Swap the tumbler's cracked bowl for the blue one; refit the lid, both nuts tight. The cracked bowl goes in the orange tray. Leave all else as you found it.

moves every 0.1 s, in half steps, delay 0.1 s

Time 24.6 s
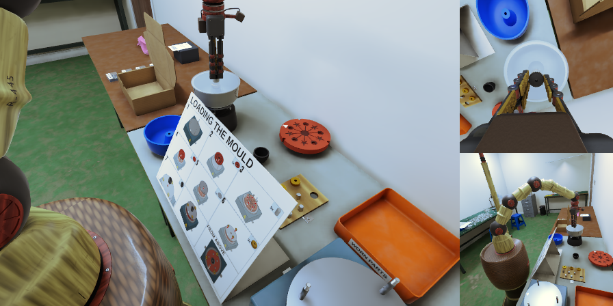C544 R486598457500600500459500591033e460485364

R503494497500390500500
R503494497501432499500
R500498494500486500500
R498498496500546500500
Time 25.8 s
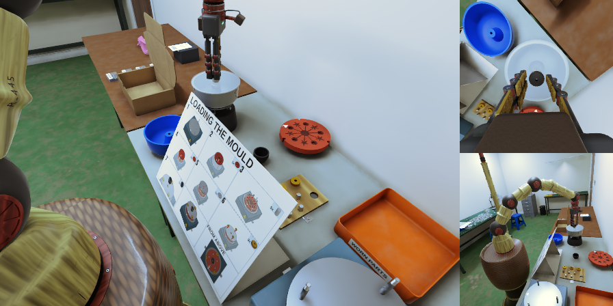C544 R487598456500600500532500595046e460485364

R500496497499618499500
R500496497500616500500
R500496497500616500500
R501496496500616500500
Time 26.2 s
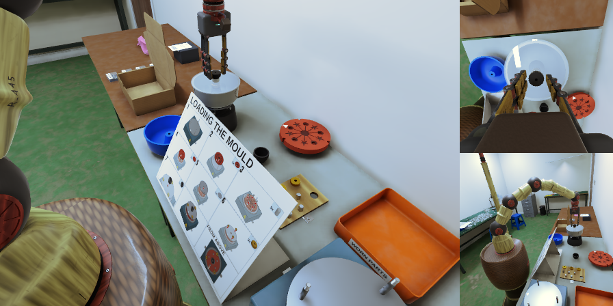C544 R487598456500600500595500530046e460485364

R500496497500616500500
R498496496500616500500
R498496496499618499500
R498496496499618499500
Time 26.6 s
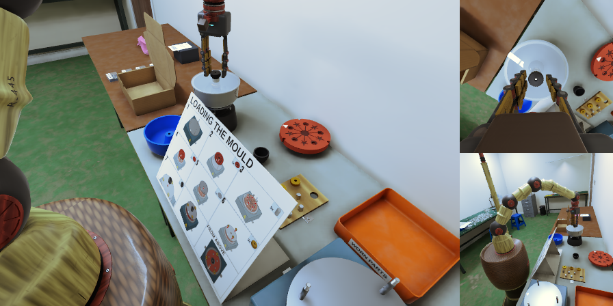C544 R487598456500600500587500450046e460485364

R500496497500616500500
R500496497501616499500
R501496496500616500500
R500496497500616500500
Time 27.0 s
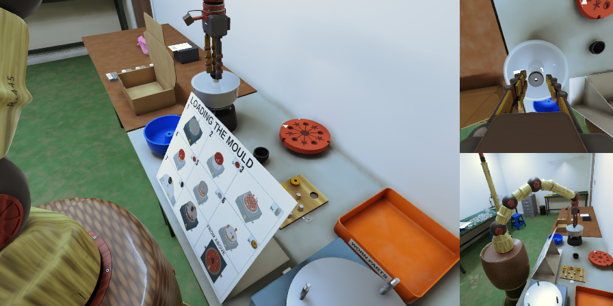C544 R487598456500600500531500405046e460485364

R500496497500616500500
R500496497500616500500
R498496496500618500500
R500496497501618499500
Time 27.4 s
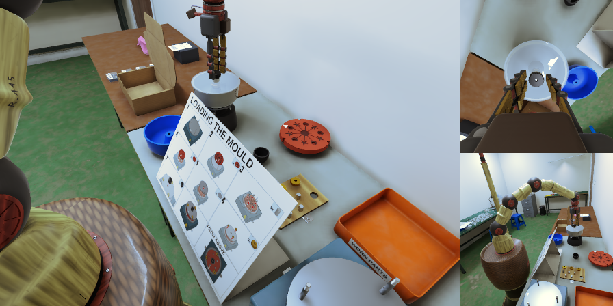C544 R487598456500600500442500418046e460485364

R500496497501616499460
R500494497500616500460
R498494496500610500460
R500496497500570500500
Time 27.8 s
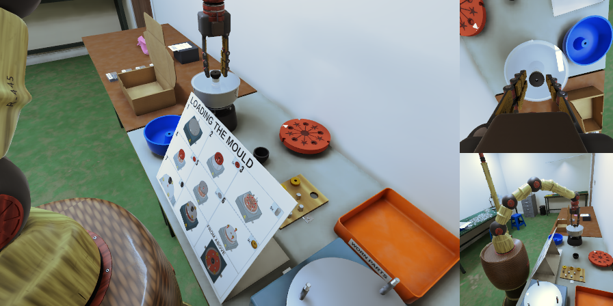C544 R487598456500600500402500478046e460485364

R498496496500528500500
R500496497500504500460
R501496496500500500465
hold
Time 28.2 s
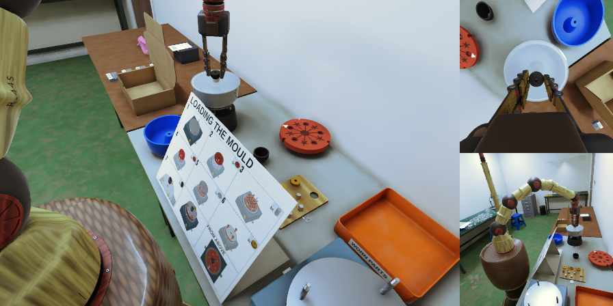C544 R487598456500600500400500509035e460485364

hold
hold
hold
R500494497500452500500
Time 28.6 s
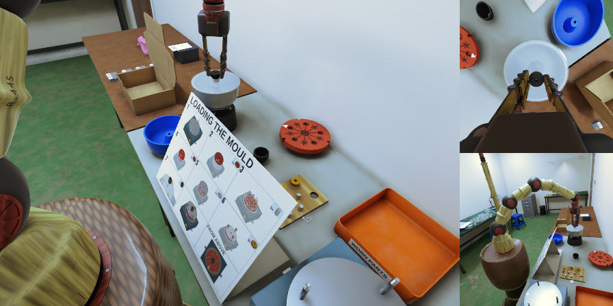C544 R487598456500600500400500509034e460485364

R500494497500406500500
R500494497500384500500
R500494497500384500500
R500494497501382501500
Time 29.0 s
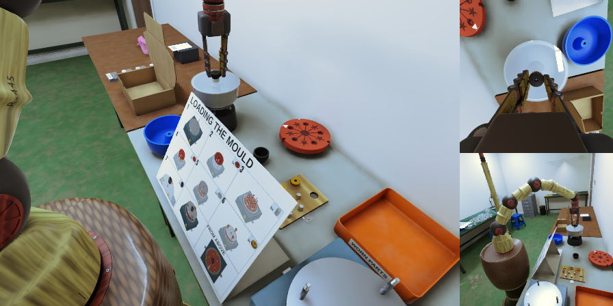C544 R487598456500600500409500458034e460485364

R500494497501382501500
R500494497501382501500
R500494497500382500500
R500494497500382500500
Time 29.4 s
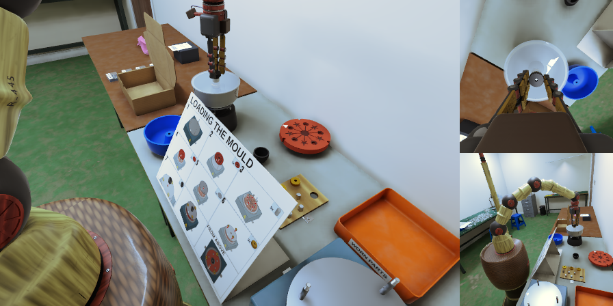C544 R487598456500600500470500405034e460485364

R500494494501384501500
R500494494501384501500
R500494494500382500500
R500494494500382500500
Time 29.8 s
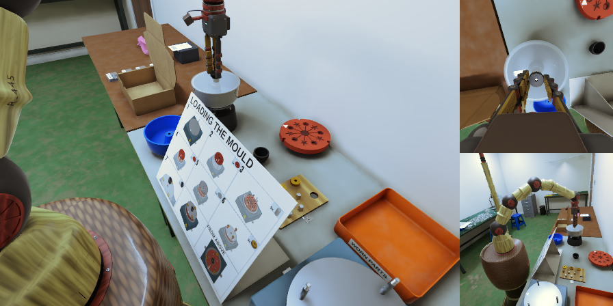C544 R487598457500600500559500419034e459485364

R500494494500382500500
R500494494499382501500
R500494494499382501500
R500494494499384501500
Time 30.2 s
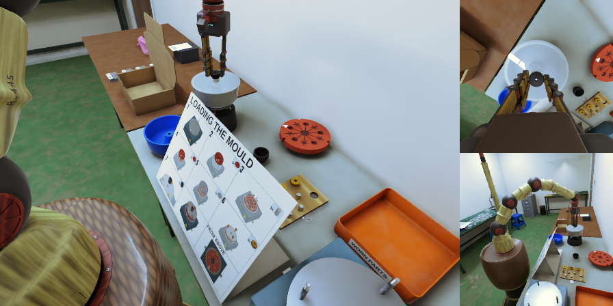C544 R487598457500600500600500490034e459485364

R500494494499384501500
R501494493499382501500
R503494494499382501500
R503494494499382501500
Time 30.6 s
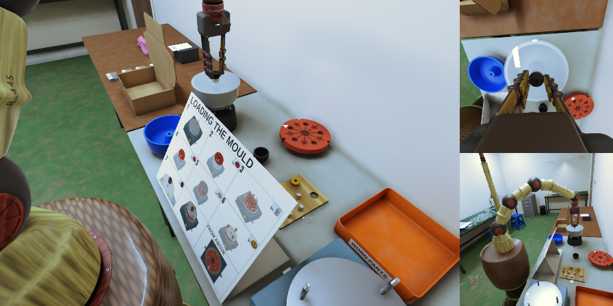C544 R486598457500600500574500567034e459485364

R503496494500382500500
R503496494500382500500
R503496494500382500500
R501496496500384500500
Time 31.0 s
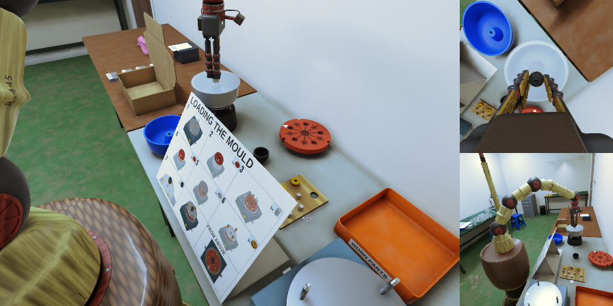C544 R486598457500600500510500600034e460485364

R501496496500384500512
R501496496500382500500
R501496496501390499500
R501496496501432499500
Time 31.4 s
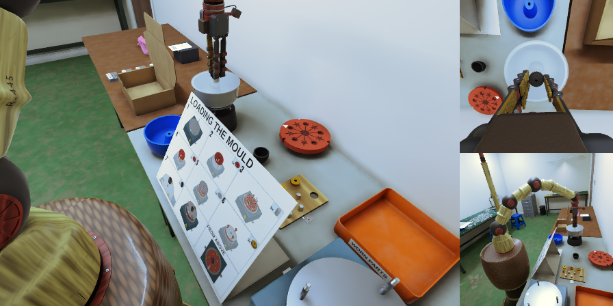C544 R486598456500600500433500574034e460485364

R501496496500484500500
R500496497500546500500
R500496497500592500500
R499496499500614500500
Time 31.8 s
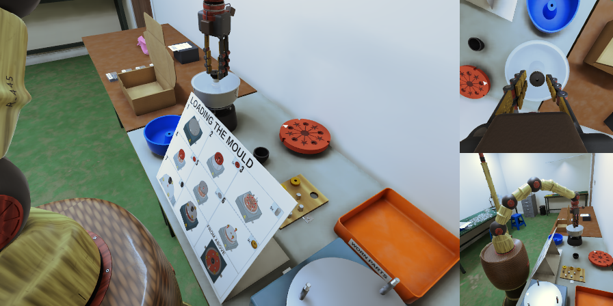C544 R487598456500600500427500569046e460485364

R500496497500616500500
R500496497500616500500
R500496497500616500500
R498496496500616500500
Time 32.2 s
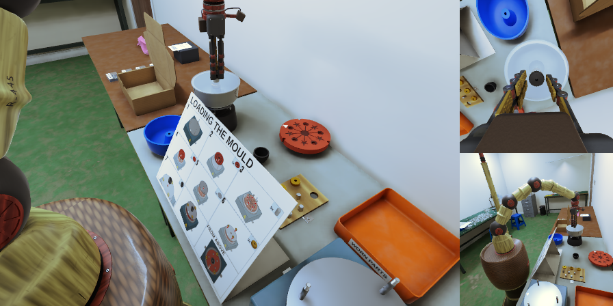C544 R487598456500600500491500600046e460485364

R498496496499618499500
R500496497499618499500
R500496497500616500500
R501496496500616500500
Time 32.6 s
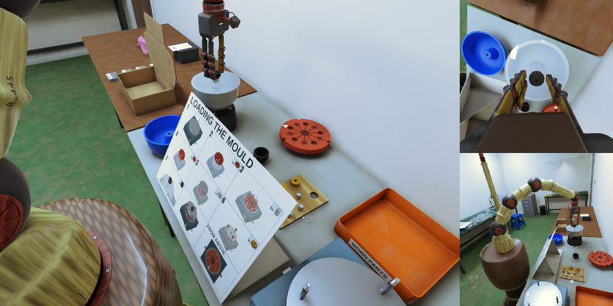C544 R487598457500600500575500566046e460485364

R501494496500616500500
R500494497500616500500
R500496497500616500500
R500496497500618500500
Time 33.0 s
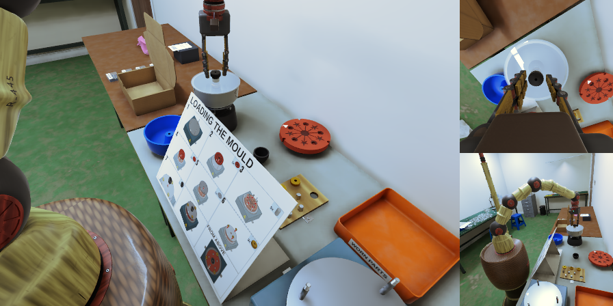C544 R487598456500600500600500500046e460485364

R500496497499618499500
R498496496499616499500
R498496496500616500500
R498496496501616499500
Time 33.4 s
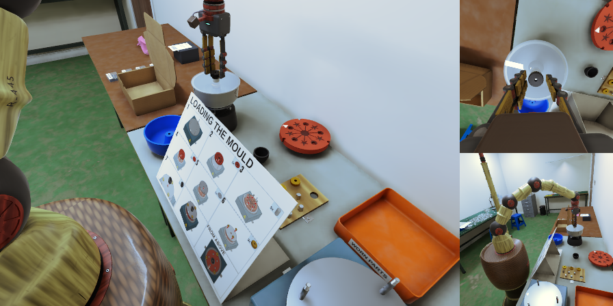C544 R487598456500600499567500426046e460485364

R500496497501616499500
R500496497500616500500
R500496497500618500500
R500496497500618500500
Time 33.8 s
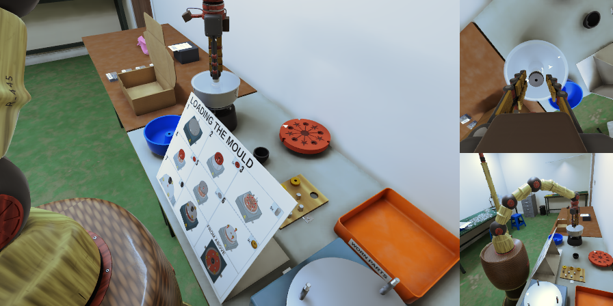C544 R487598456500600500490500400046e460485364

R500496497500616500500
R500496497500616500500
R500496497500616500460
R498496496501616499460
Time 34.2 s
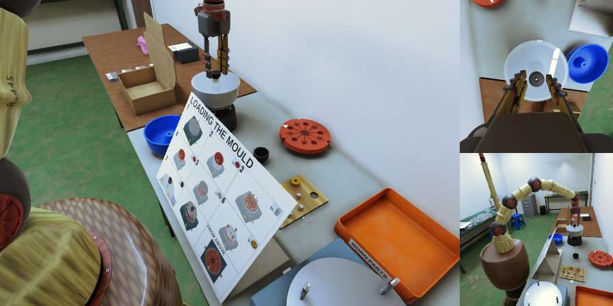C544 R487598457500600500414500449046e460485364

R498496496501610499460
R498494496500570500500
R501496496500528500460
R503496497
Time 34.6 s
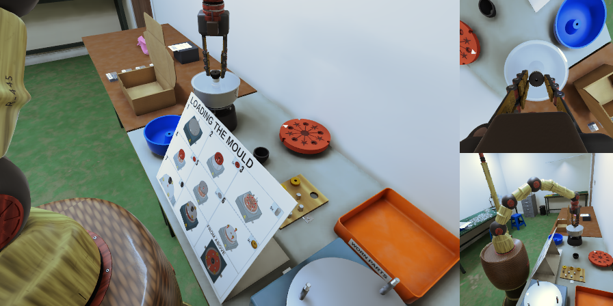C544 R486598456500600500400500509034e460485364

hold
hold
Re504506517
hold
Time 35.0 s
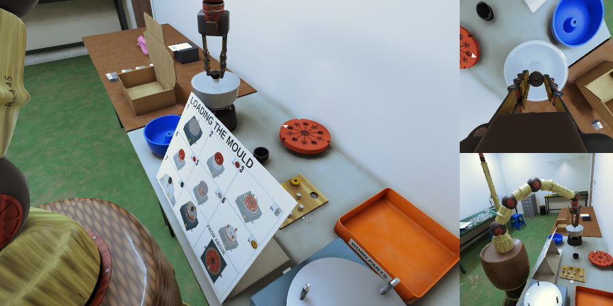C544 R486598456500600500400500510034e460485364

hold
hold
R503496497500452500500
R503494497500406500500
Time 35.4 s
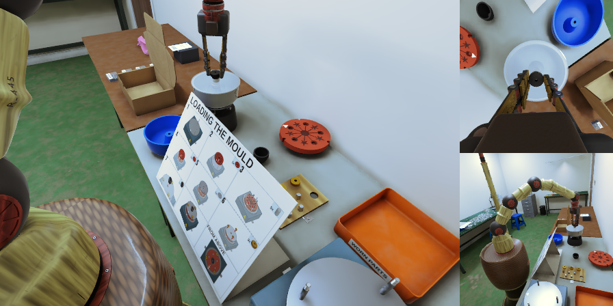C544 R486598456500600500400500507034e460485364

R503492497500384500500
R503492497500382500500
R501490499501380501500
R500490497501380501500
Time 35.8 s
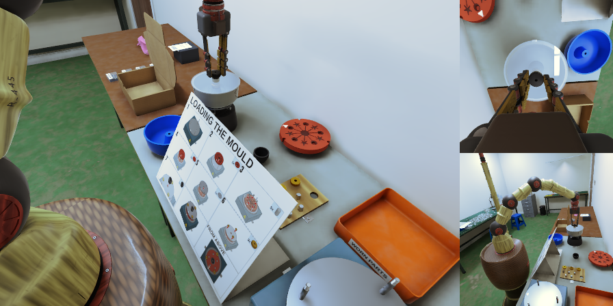C544 R487598456500600500419500442034e460484364

R500488497500380500500
R500488497500380500500
R500488497500382500500
R500488497500382500500
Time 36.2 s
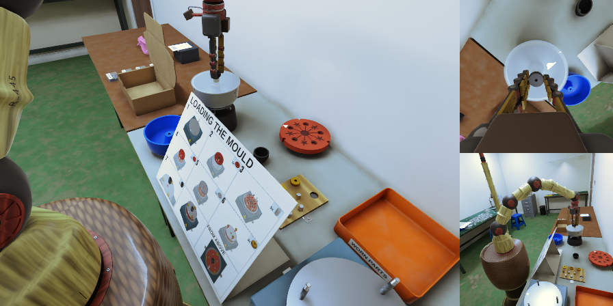C544 R487598456500600500490500400034e459484364

R500488497500382500500
R500488497500382500500
R500488494499384501500
R500488494499384501500
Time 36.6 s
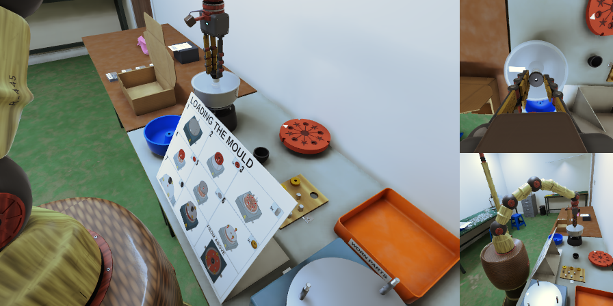C544 R487598457501600500568500426034e459484364

R500488494500382500500
R500488494500382500500
R500488494499382501500
R500488494499382501500
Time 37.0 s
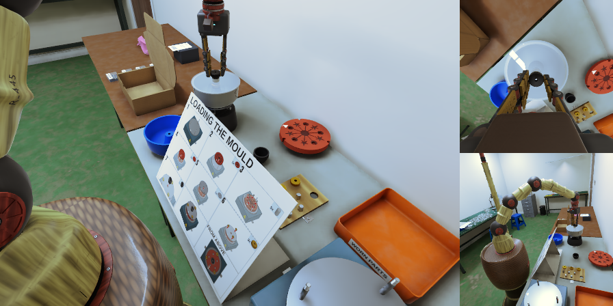C544 R487598457500600500600500501034e459484363

R500488494500382500500
R501488493500382500500
R501488493499382501500
R501488493500384500500
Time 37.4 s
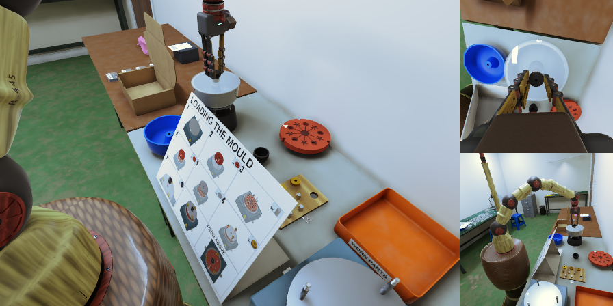C544 R487598457500600500566500575034e459484363

R503488494500384500500
R503488494500382500500
R503488494500382500500
R501490496500382500500
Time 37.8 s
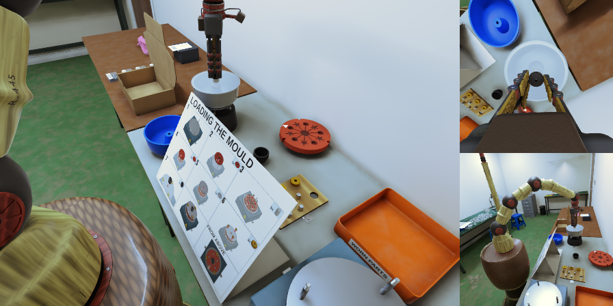C544 R487597457499600500479499598034e460484363

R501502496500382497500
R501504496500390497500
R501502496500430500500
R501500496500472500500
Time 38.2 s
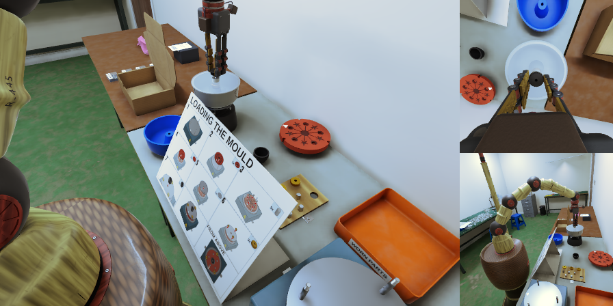C544 R487596457500600500416500554034e460484363

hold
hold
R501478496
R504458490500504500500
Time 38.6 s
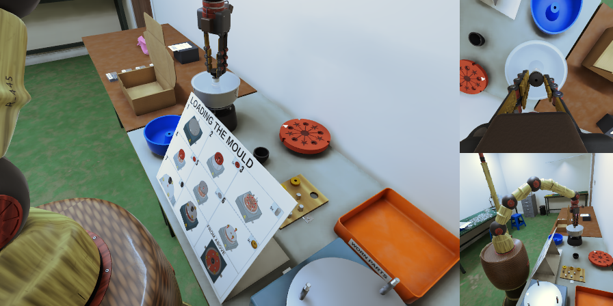C544 R487596457500600500413500549034e460484363

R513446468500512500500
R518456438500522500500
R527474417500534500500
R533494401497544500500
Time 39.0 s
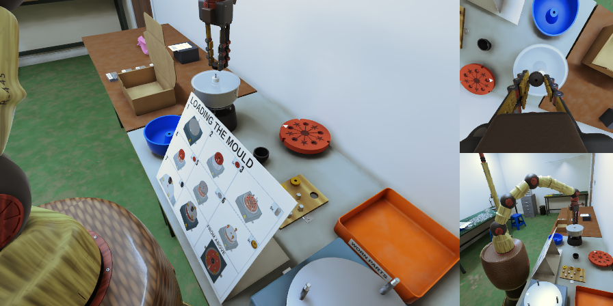C544 R489588451500600501417500556035e459477357

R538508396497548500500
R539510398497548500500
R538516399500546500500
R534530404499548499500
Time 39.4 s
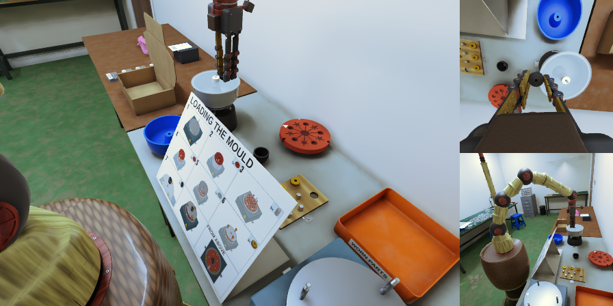C544 R497589428500600500442499582034e462467342

R526556421499548499500
R519580444497548500500
R510598471497546500500
R505604488500548500500
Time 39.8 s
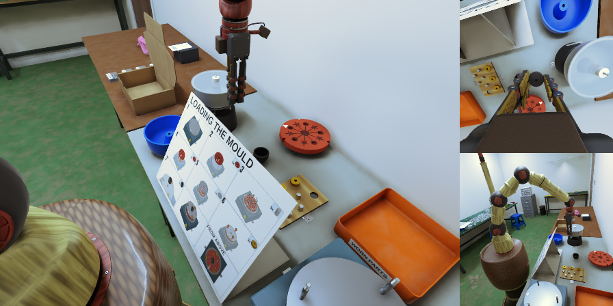C544 R502600415500600500469500595034e465468340

R501604496501548499500
R498604496501548499500
R498602496501546499500
R498602496501546499500
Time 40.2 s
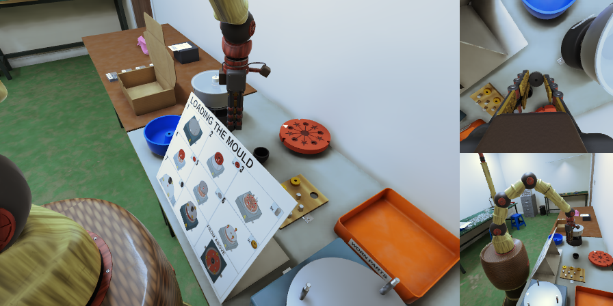C544 R503625414499600499507501600034e471481350

R500590497501538499500
R498574496501530499500
R499550499501518499500
R499532499501508499500
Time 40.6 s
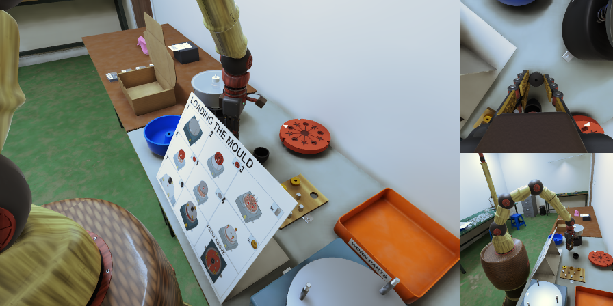C544 R503642414500600499531501595034e474490356

R500520497
R498516496501502501500
R500506497
R500502497500500500500
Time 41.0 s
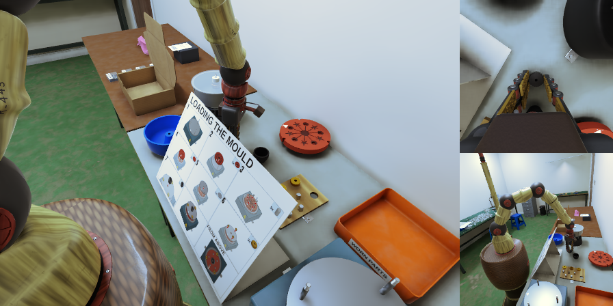C544 R503648414500600500535500594034e475494358

hold
hold
R500498497
R500496497500500500516
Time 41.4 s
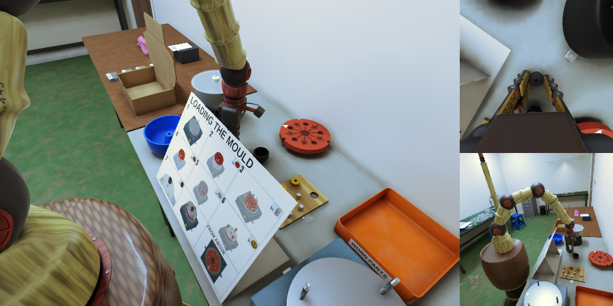C544 R503648414500600500535500594034e475494358

hold
hold
hold
hold
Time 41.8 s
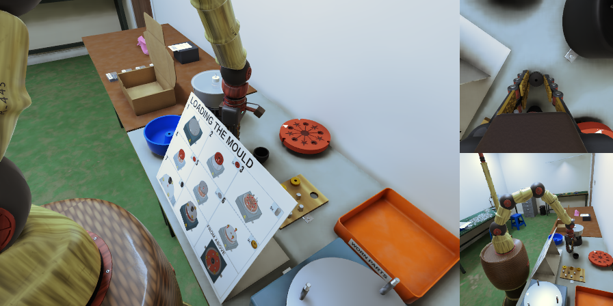C544 R503648414500600500535500594034e475494358

hold
hold
hold
R500492497
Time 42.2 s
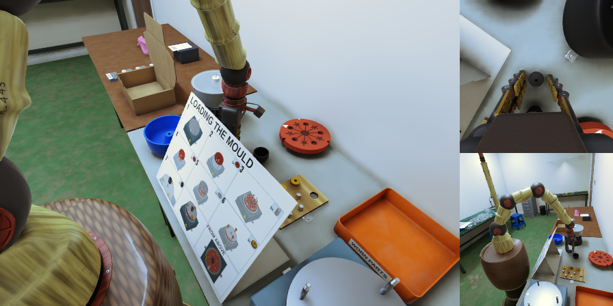C544 R503648414500600500535500594050e475494358

R500472497
R500448497500504500500
R500420497500520500500
R500404497500536500492
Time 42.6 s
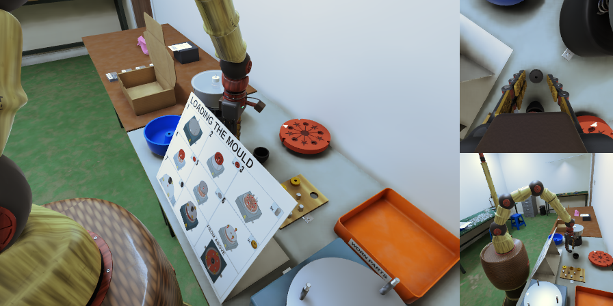C544 R503642414500600500537500593050e474491356

R500390500500550500500
R500386500499560501500
R499384501499566501500
R499384504499566501500
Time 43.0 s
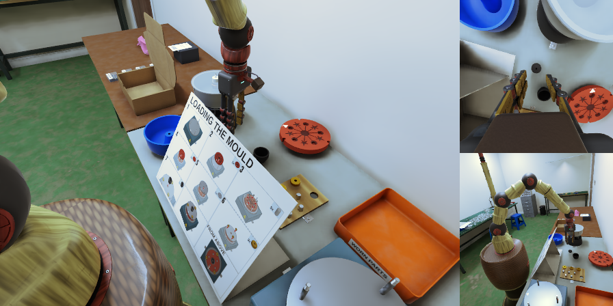C544 R503617414500600500573500569042e468475346

R492390520500566500500
R485398540500566500500
R475420564499566501500
R469444585499566501500
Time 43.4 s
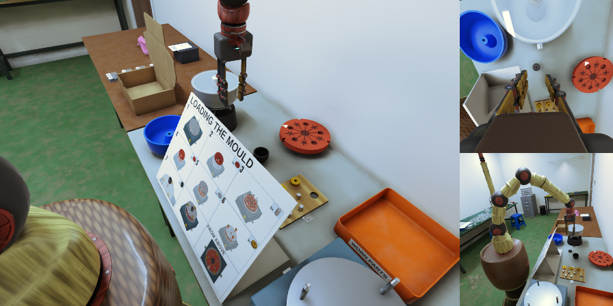C544 R500596422500600501596500528042e463468342

R462470598499566501500
R461484602500564500500
R460490601500564500500
R462494598501564499500
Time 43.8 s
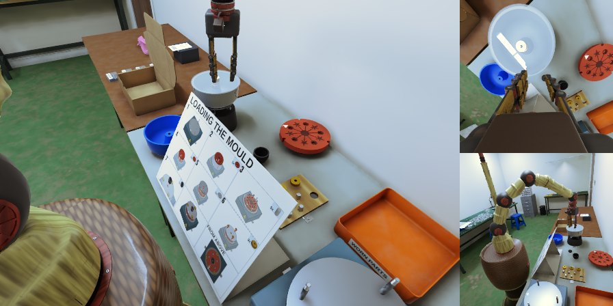C544 R492592443500600499598500482042e461476354

R468514579503558500500
R476534556503546500500
R489544527501532501500
R496540507501520501500
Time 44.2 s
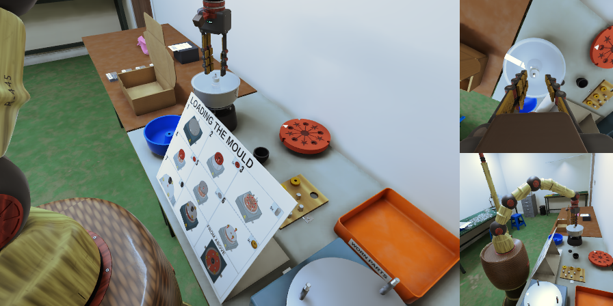C544 R487597456500600499588499452042e460483363

R501532496
R500520494503502500500
R498508496
hold
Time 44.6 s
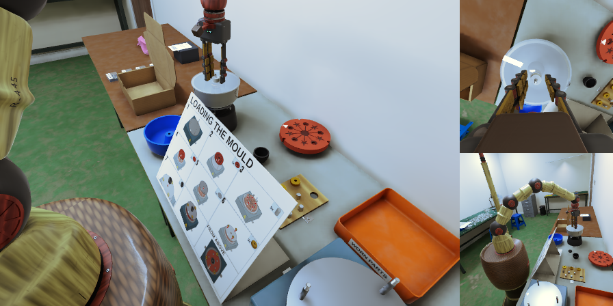C544 R487603456500600500585500447042e460487365

R500502497
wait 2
R501496496
R500492497500500500490
R500490497500500500490
